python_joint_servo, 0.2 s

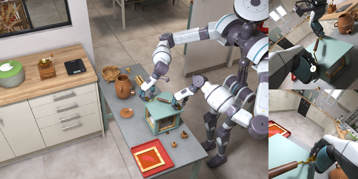R joints 74 37 -72 103 39 -79 62, 736 -79 226, 0 0 -100, 100 2 0, 21, tips 21 37 153, 35 77 154, 8 80 154. L joints 61 47 -65 129 34 -86 62, 561 91 225, 0 1 -100, -99 17 0, 20, tips 22 -39 152, 34 -79 154, 9 -79 154. Torso joints 558. Base. Camera 1320 1166 1514, -27 -70 -66, -93 37 -1
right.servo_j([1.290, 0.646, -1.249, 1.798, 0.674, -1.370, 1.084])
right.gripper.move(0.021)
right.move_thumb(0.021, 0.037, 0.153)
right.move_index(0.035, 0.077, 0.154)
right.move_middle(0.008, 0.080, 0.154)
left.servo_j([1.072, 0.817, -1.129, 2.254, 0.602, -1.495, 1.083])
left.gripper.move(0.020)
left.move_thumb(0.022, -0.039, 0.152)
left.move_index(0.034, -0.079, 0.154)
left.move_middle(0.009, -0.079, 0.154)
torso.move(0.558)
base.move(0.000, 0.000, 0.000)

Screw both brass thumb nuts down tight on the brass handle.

right.servo_j([1.306, 0.696, -1.264, 1.782, 0.813, -1.182, 0.792])
right.gripper.move(0.024)
right.move_thumb(0.021, 0.035, 0.153)
right.move_index(0.035, 0.080, 0.154)
right.move_middle(0.008, 0.082, 0.154)
left.servo_j([1.090, 0.881, -1.132, 2.225, 0.754, -1.281, 0.792])
left.gripper.move(0.003)
left.move_thumb(0.023, -0.056, 0.147)
left.move_index(0.032, -0.069, 0.151)
left.move_middle(0.008, -0.069, 0.150)
